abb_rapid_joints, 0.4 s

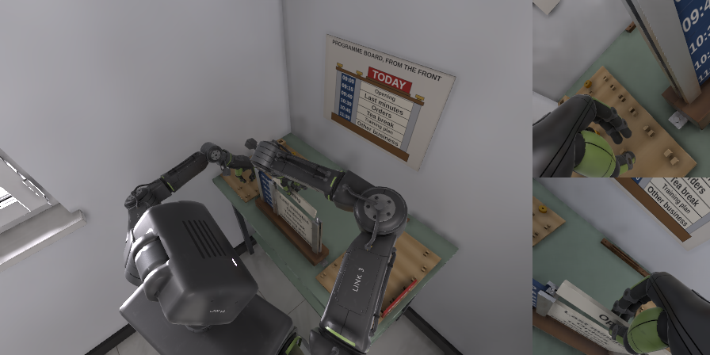R joints 111 -2 -94 86 83 -95 104, 452 95 256, -13 4 -99, 94 -31 -13, 1, tips 15 38 124, 24 55 125, 7 54 125, -10 43 56, -22 42 51. L joints 45 61 -42 83 81 -59 -20, 542 380 67, 0 0 -100, -86 50 0, 16, tips 15 -31 124, 23 -62 126, 6 -62 126, -10 -40 66, -21 -39 59. Torso joints 350. Base. Camera -9 -232 939, 50 46 -73, 57 -81 -12
T_ROB_R: MoveAbsJ [111.0,-1.8,-93.5,86.1,82.7,-94.9,104.3], vmax, fine, tool0;
T_ROB_R: g_MoveTo 1.4;
T_ROB_R: Set_thumb [15.2,38.0,124.2];
T_ROB_R: Set_index [24.1,54.6,125.4];
T_ROB_R: Set_middle [7.0,54.3,125.4];
T_ROB_R: Set_ring [-9.9,42.5,55.9];
T_ROB_R: Set_little [-21.8,41.8,50.8];
T_ROB_L: MoveAbsJ [44.6,60.8,-41.7,83.4,80.9,-58.7,-20.4], vmax, fine, tool0;
T_ROB_L: g_MoveTo 16.2;
T_ROB_L: Set_thumb [14.8,-31.0,124.2];
T_ROB_L: Set_index [23.5,-62.3,125.6];
T_ROB_L: Set_middle [6.1,-62.3,125.6];
T_ROB_L: Set_ring [-9.6,-39.9,66.1];
T_ROB_L: Set_little [-21.5,-39.2,59.5];
Set_torso [350.3];
Set_base [0.0,0.0,0.0];

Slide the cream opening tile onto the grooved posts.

T_ROB_R: MoveAbsJ [110.2,-2.0,-93.6,85.7,82.2,-95.2,103.4], vmax, fine, tool0;
T_ROB_R: g_MoveTo 0.0;
T_ROB_R: Set_thumb [16.5,49.9,120.0];
T_ROB_R: Set_index [22.8,49.0,123.4];
T_ROB_R: Set_middle [6.0,48.7,122.7];
T_ROB_R: Set_ring [-10.4,42.1,56.5];
T_ROB_R: Set_little [-21.4,41.9,50.6];
T_ROB_L: MoveAbsJ [44.5,60.8,-41.7,83.3,81.0,-58.6,-20.5], vmax, fine, tool0;
T_ROB_L: g_MoveTo 16.9;
T_ROB_L: Set_thumb [14.7,-30.9,124.2];
T_ROB_L: Set_index [23.5,-62.2,125.7];
T_ROB_L: Set_middle [6.1,-62.9,125.7];
T_ROB_L: Set_ring [-9.7,-39.9,66.2];
T_ROB_L: Set_little [-21.0,-39.3,58.7];
Set_torso [351.2];
Set_base [0.0,-0.1,0.0];
